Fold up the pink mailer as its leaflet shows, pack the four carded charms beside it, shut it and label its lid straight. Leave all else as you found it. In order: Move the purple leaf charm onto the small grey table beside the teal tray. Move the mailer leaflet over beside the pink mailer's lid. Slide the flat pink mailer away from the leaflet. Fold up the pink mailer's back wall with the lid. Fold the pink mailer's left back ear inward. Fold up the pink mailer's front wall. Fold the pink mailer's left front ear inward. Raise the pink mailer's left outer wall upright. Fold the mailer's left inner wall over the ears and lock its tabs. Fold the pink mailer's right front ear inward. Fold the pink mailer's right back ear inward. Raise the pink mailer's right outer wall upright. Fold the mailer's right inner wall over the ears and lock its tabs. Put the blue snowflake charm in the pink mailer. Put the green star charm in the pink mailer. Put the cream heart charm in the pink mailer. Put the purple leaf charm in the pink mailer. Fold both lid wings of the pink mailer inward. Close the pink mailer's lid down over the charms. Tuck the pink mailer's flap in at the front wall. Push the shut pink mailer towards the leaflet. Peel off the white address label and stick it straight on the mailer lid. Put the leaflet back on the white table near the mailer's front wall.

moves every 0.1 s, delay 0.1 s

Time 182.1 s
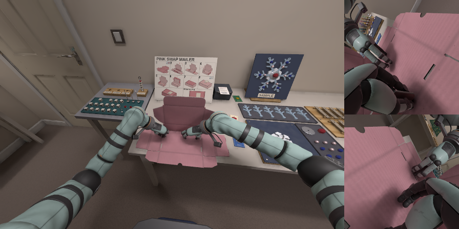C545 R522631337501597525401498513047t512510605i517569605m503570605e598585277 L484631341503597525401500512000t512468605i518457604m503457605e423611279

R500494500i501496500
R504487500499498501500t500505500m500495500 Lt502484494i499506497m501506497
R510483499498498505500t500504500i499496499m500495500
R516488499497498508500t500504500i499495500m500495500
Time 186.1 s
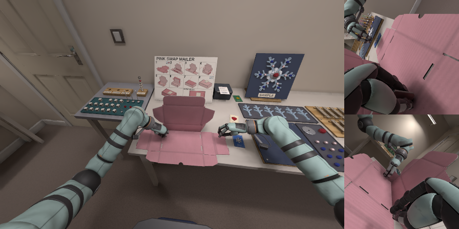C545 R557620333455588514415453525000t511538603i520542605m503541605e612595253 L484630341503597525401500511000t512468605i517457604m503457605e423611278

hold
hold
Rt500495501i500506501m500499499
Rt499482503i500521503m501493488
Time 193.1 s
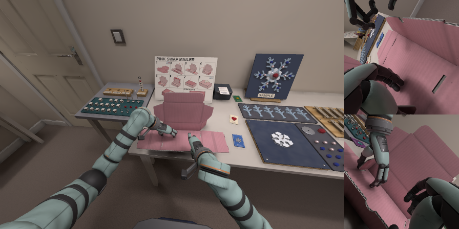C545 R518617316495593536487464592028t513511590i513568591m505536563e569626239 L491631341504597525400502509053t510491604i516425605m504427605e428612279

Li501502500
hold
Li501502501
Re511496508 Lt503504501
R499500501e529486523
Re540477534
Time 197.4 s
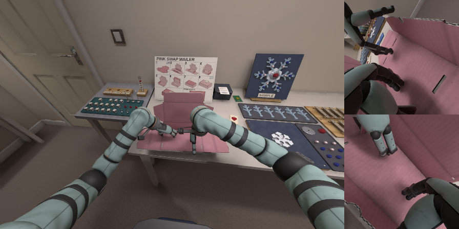C545 R522625322497590456506544590080t513490603i518589604m503589605e585590282 L491631341504597524400502509053t510491604i516425605m504426605e428612279

R500503513
R501505509 L497511502
R500508505t500506502 L496503504500499502500
R500510503t500510504 L496491505500498502500
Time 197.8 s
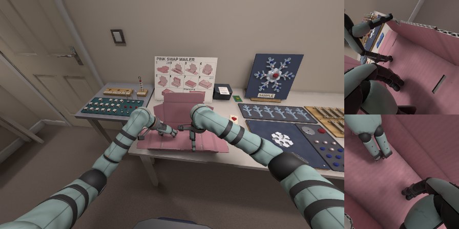C545 R522626326497590456506544590080t513482600i518589604m504588605e583590283 L491631341504597525400502509053t510491604i516424605m504426605e428612279

R500510500t500513505m500505500 L497475504
Rt501516506m501508500 L497462502500499501500i500501500
Rt501519507i501503499m501509500 L497457501e494481518
Rt501521508i501503499m501510500 L497458501e495481517
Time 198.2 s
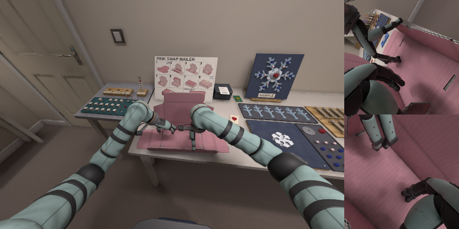C545 R522626327497590457506543590080t512479599i517587605m503584605e583590283 L489621342502597525400500507056t512495605i517426606m504426605e426607283

Rt501524508i501503499m501511499 L498474501i500499500
Rt502526508i501503499m501512499
Rt502527509i501503499m501513499
Rt502529508m501514498 L501500501
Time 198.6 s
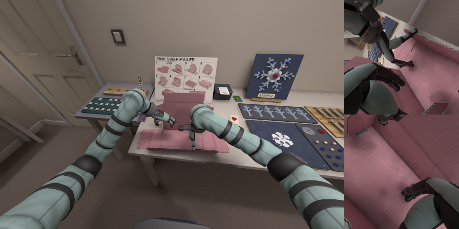C545 R522626327497590457506543590080t512480599i518589604m503584605e583590283 L488610342502597525400500507056t512495605i517426606m504426605e424602288

Rt502531508m501515498
Rt502532508i500499500m501516498
R501509500497500500500t503533507
R501508501495500501500t502528504m501517497
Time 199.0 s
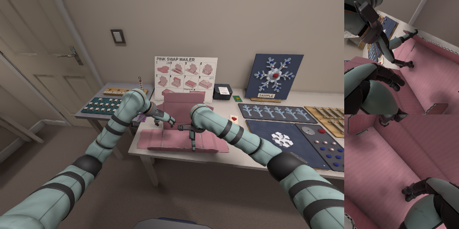C545 R522626327497590457506543590080t512488603i518590604m503585605e583590283 L488610342502597525400500507056t512495605i517426606m504426605e424602289

R501508501493500501500t502516502i499499501m501519497
R500507500492500501500t501505500m501521496
R500507499493500500500t500498500m501521496
R501508499493500500500t500493499m502522495
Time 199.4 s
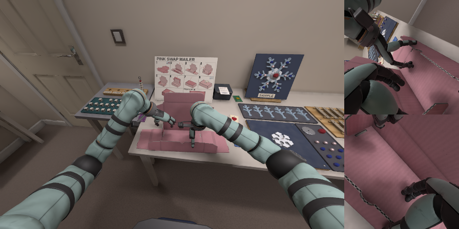C545 R522625327496587452506548587063t514511607i518589604m503585606e582588284 L488610342502597525400500507056t512495605i517426606m504426605e424602288

R501508499t499489499m502523495
Rt499488498m502524494
Rt499489498m502525494
Rt499491497i499501499m502525493
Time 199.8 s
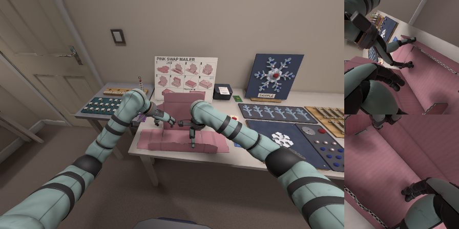C545 R523625328497586449506551586075t514499606i518589604m503585606e581588285 L488610342502597525400500507056t512495605i517426606m504426605e424602288

Rt500493497m502526492
Rt500495498m502527492
Rt500496499m502528492
Rt500498500i498500500m502529491
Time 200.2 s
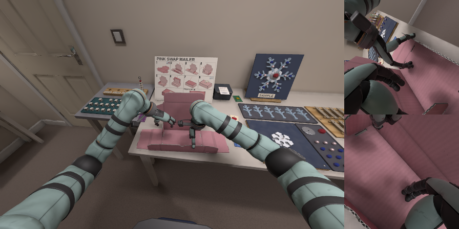C545 R523625328497586449506551586080t513489602i518589604m503585606e581588285 L488610342502597525400500507056t512495605i517426606m504426605e424602288

Rt500501500i498498500
Rt500503501i498497501m502530490
Rt500504501i498495501 Lt500501500m500499500
Rt499505501i500498501m502531489 Lt501502500i500498500m500504499
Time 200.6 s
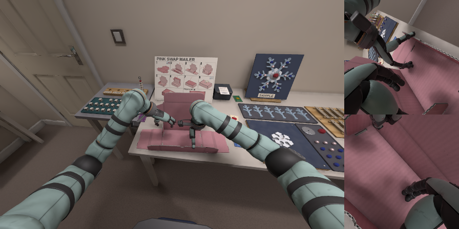C545 R523625328497586449506551586080t513486602i517588604m503585606e581588285 L488610342502597525400500507056t512495605i517426606m504426605e424602288

Rt499506502i501502500m502531489 Lt500507500i498493500m500518492
Rt499506502m502532489 Lt500512499i496488499m500531477
Rt500506502m502532488 Lt500513498i496488498m501532466
Rt500507502i501502500 Lt500510498m503520466
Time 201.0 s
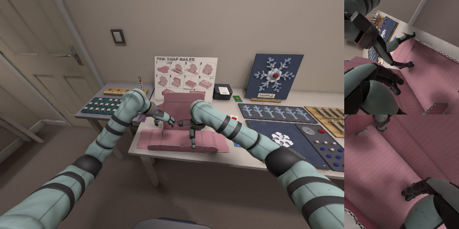C545 R523625328497586449506551586080t513488603i517587605m504586605e581587285 L488610342502597525400500507057t512501605i516419606m503443597e424602289

Rt500508502 Lm502508479
Ri501502499m502532488 Lm500502493
Rt500507502 Lm500501496
Ri500501500m502532488
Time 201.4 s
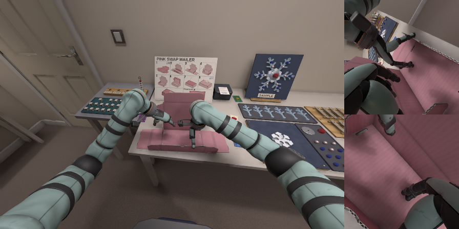C545 R523625328497586449506552585080t513490603i518588605m504587605e581587286 L488610342502597525400500507060t512510603i513411604m505463565e424602289

hold
Rt500507501m502532487 Lm500500499
hold
Rt501507501m502533487
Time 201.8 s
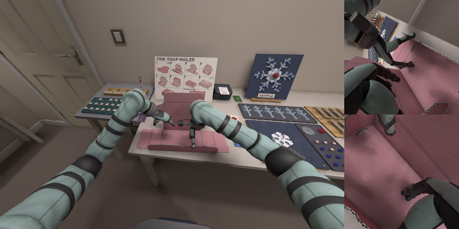C545 R522625328497586448506552585080t513491603i518588605m504587605e581587286 L488610342502597525400500507061t512511603i513411604m505464562e424602289

Ri500502499
Rm501530489
Rt500502500i500501500m501528490
Rt500500499 L500500501t500496501i499503501
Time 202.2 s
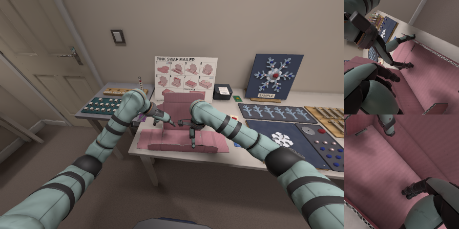C545 R523625328497586449506551586080t513494604i518589604m504591603e581587285 L488610342502597525400500507061t512511603i513411604m505464562e424602289

Rm501526490 L492501495498499498500t500490499i499511497
Rm501525491 L481503487496498495500t501486495i500517490
Ri500499500m500525492 L475504483494497494500t500485488i500515487
Rm500524493 L474505482494498493500t500488488i500509489
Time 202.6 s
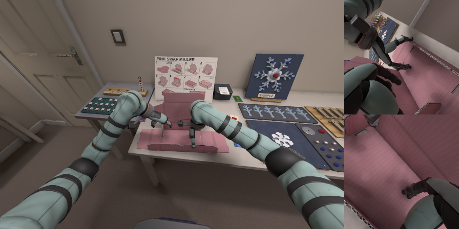C545 R522625328497586450506551586080t513493603i518590604m504591603e581587285 L484610339505597522400504505046t513502603i512423602m505464562e420604285

Rm500522494 L474505482494498493500t500495493i500503495e479510477
Rt501501500m500521494 L474505482493498494500t501496497i500499500e480509476
Rm500521494 L475505481494498494500t501494499i501506498m500500499
Rm500520495 L476506480495497495500t500499498i500501499m500499500
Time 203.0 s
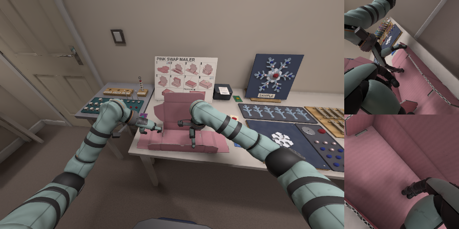C545 R523625328497587450506550586080t513493603i518589604m504592603e581588285 L473613331514598514401514501031t513491592i513431592m505464562e410608275

Rm500519495 L480509479498495497500t500497500i501504499m500500499
Rm500518496 L485512479502493500500t500501499i500499501m500500501
L490516481504493502500i500498501e498516466
Rm500517497 L494519485504495502500e505517469
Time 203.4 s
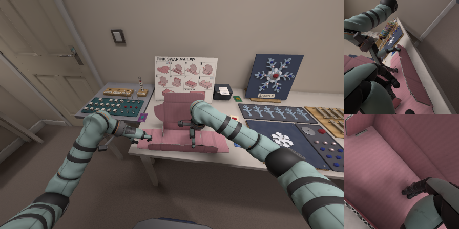C545 R523625328497587450506550586080t513493603i518589604m503592603e581588285 L464617321518597513402519493026t513488591i513434591m505463562e403613261

Rm500516497 L497521491502497502500e508513476
Rm500515498 L499520497e509510484
Rm500515498 L501519500e509508489
Rm500514498 L501520501
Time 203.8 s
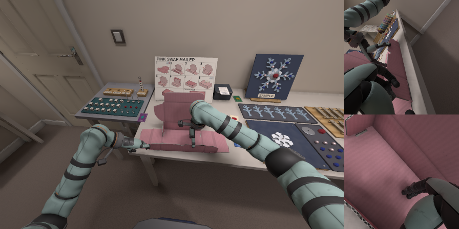C545 R523625328497587450506550587080t514493603i518589604m504592604e581588285 L462626317515597518402518489028t513489591i513432592m505464563e406619250

Rm500514498 L501513509500499500500
L500504519500498500500
Rm500514498 L504498524499497500500
L509497523498496500500
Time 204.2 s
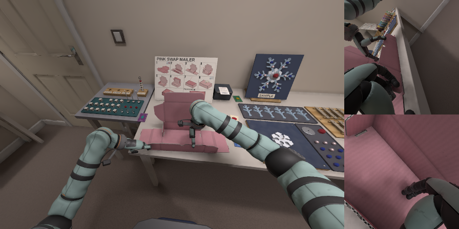C545 R523625328497587451506549587080t514494603i518589604m504591605e581588285 L462631321515597518402518487028t513489591i513432592m505464563e409620250

Rm500513498 L516498519495495500500e513499521
L521498515492495499500i499499500e515499521
Rt500501500 L525499510491495500500i499497500e514497520
L528499504490495502500e513496518
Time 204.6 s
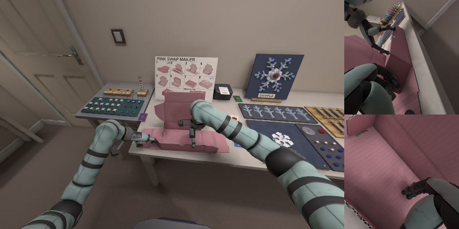C545 R523625328497587451506549587080t514493603i518589604m503592605e582587285 L467631329515598512404518480027t513489591i514434592m505464563e414619260

Rt499501500m501511498 L528500497490495504500i499497499e511497515
Rm501511499 L527501492491495506500e510498512
Rm501510499 L523501487493496505500i499498500e508500505
L519501482496498503500e506503497
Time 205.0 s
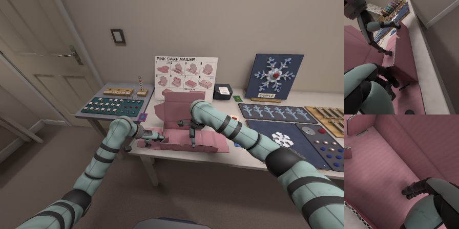C545 R523625328497587451506549587080t514493602i518589604m503591605e581587285 L478631327510599499405509471028t513489591i513432591m505464563e418618266

L513500485498499502500
Rm501510499 L506500492
L495500504501501499500
L486499516503503498500i500501500
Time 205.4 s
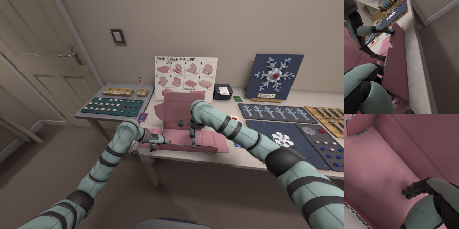C545 R523625328497587451506549587080t514492602i518589604m503591605e581587285 L483631321507600495405505468029t513489591i513431591m505464563e420619265

L478498519505504497500
Rm501509499 L473497515508504495500e491500494
L469497515508505494500i500501500e490500493
Rm501509499 L466496518506507494500e488494501
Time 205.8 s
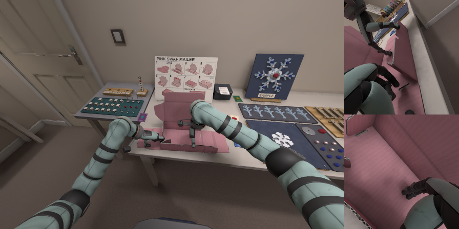C545 R523625328497587451506549587080t514493602i518589604m504591605e581587285 L473631329514599504404514475029t513489591i513432592m505464563e415618263

Rm501508500 L464495524503509493500e487487513
L464494529500510492500e488481524
Rt498502500m500507500 L476495522498507495500e493484521
L491497510499503498500
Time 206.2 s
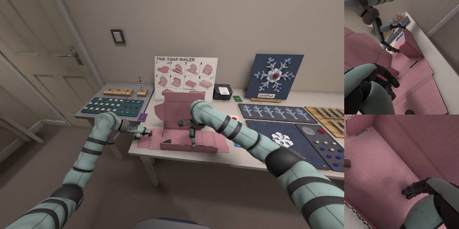C545 R523625328497587451506549587080t514493602i518589604m504591605e581587285 L459629338524597505404525487028t513489591i513432592m505464563e411613269

hold
Rm501507500
hold
hold
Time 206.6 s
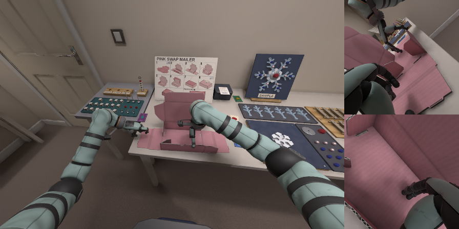C545 R523625328497587451506549587080t513493602i518589604m503591605e581587285 L457628340526596503404527490028t513489591i513432592m505464563e410611271

Rm501506500
L502501500
hold
Rm501505501
hold
hold
hold
Rt499502500m501505501
Rm501504501
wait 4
Rm501503502
hold
Rt500502501
hold
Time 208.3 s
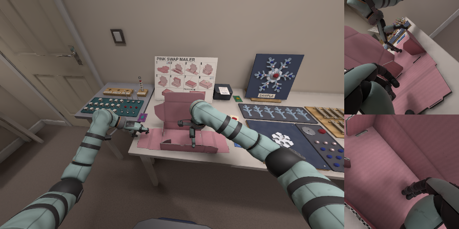C545 R523625328497587451506549587080t513492602i518589604m503590605e581587285 L457629340526596503404526489028t513489591i513432592m505464563e411611271

hold
Rm501503501
hold
hold
hold
Rt499502500
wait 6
Rm501502500
Rt498502500
Rm501502501
hold
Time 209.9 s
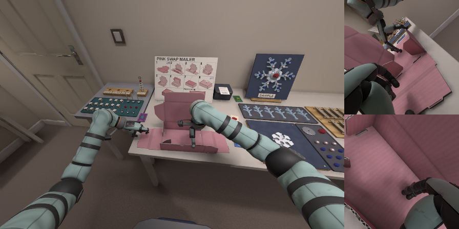C545 R523625328497587451506550587080t513492602i518589604m504590604e581587285 L457629340526596503404526489028t513489591i513432592m505464563e411611271

hold
hold
Rm501501502
Rm501501503
hold
hold
hold
hold
hold
hold
hold
hold
Rm501501502
hold
hold
hold
hold
hold
Rm500500502
hold
hold
hold
hold
Rm501500502
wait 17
Rm501499501
hold
hold
Rm501499502
Rt499503501
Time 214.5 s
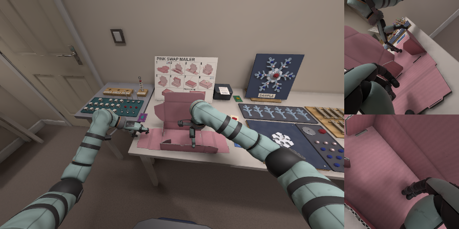C545 R523625328497587451506550587080t513491602i518589604m503590604e581587284 L457629340526596503404526489028t513489591i513432592m505464563e411611271

Rm501499503
hold
hold
hold
hold
Rm501499503
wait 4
R501511493496499501500
R500511492498499501500
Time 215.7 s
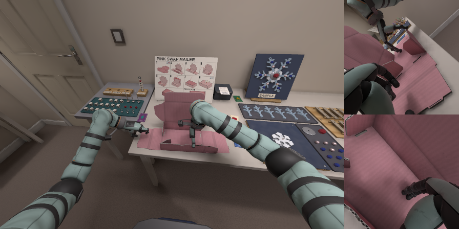C545 R523625328497587451506549587080t513491603i518589604m504590605e581587285 L457629340526596503404526489028t513489591i513432592m505464563e411611271

R500511491498500501500
R501511491498500501500m501499502
hold
hold
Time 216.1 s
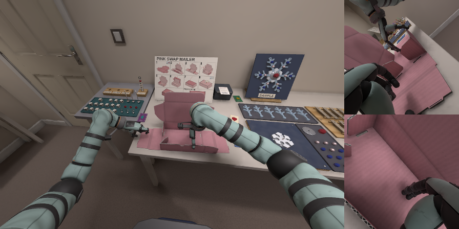C545 R523625327498590456506544589080t513492603i518589604m504591605e583589283 L457629340526596503404526489028t513489591i513432592m505464563e411611271

R500511494m500497502
hold
Rt500502500
Rm501496502
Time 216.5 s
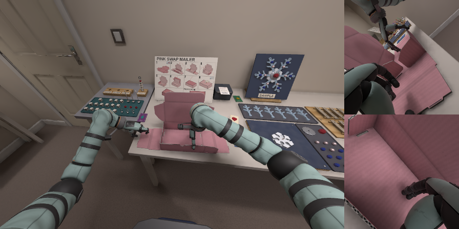C545 R523625327498590456506544590080t512493603i518589604m503591605e583589283 L457629340526596503404526489028t513489591i513432592m505464563e411611271

hold
Rt501501500
Rm501495503
hold
hold
hold
Rm501494503
hold
hold
hold
Rm500493504
hold
hold
hold
Rm501493503
hold
Rm501492503
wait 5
Rm501491503
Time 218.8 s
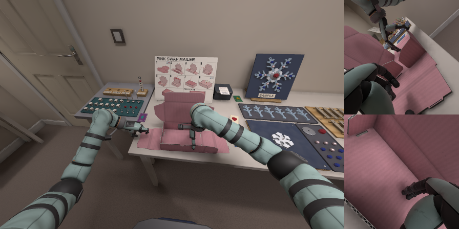C545 R523625327498590457506543590080t513493603i518589604m503591605e583589283 L457629340526596503404526489028t513489591i513432592m505464563e411611271

Rt501501500
hold
hold
Rm500497502
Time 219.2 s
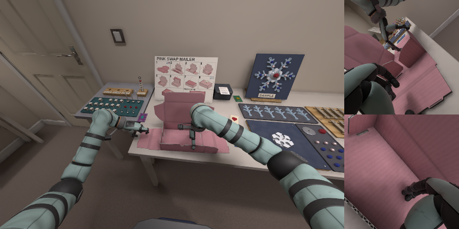C545 R523626327498590456506544589080t513493602i518589604m504585606e583589283 L457629340526596503404526489028t513489591i513432592m505464563e410611270

Rm499500502
Rm499501501
Rm499502501
Rm499504501
Rm499505501
Rm499505501
Rm499506501
Rt500501501m499507501
Ri501498500m499508500
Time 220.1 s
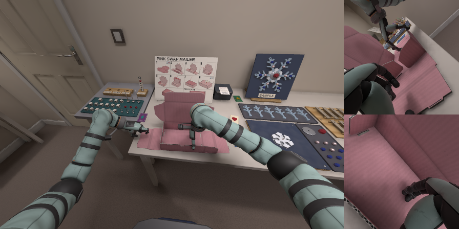C545 R523626327498589455506545589080t514493602i518590604m504585606e583589283 L457629340526596503404526489028t513489591i513432592m505464563e411611271

Ri500497501m499509500
Rm499510500
Rt500502500i500501501m499511500
Rm499512500
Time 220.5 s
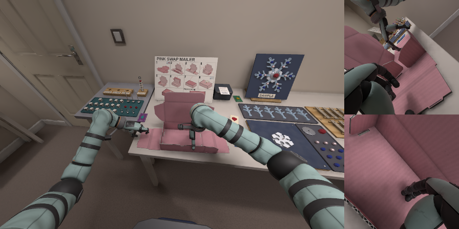C545 R523626327498589455506545589080t513492603i518587604m504585606e583589283 L457629340526596503404526489028t513489591i513432592m505464563e411611271

Ri500502500m499512499
Rm499513499
Rm499514499
Rm499515498
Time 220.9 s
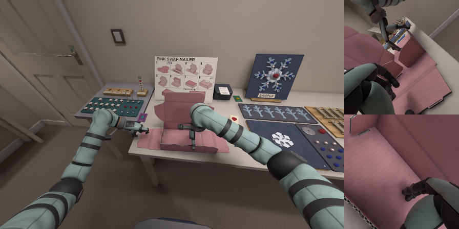C545 R523626327498589455506545589080t513493603i518589604m503586606e583589283 L457629340526596503404526489028t513489591i513432592m505464563e411611271

hold
Rm499516498
Rm499517498 L501502501
Rm499517497 L502509503500501501500
Rm499518497 L502512504
Rm499518497 L502509503500501500500
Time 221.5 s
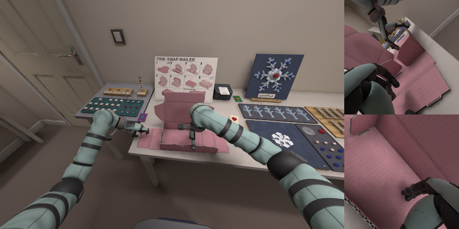C545 R522626327498589455506545589080t513493603i518588604m503586606e583589283 L457631341526597503404526490028t513489591i513432592m505464563e412611271

Rm499519496 L504505501
Rm499520496 L506502500
L507502500
Rm499520496 L508502500
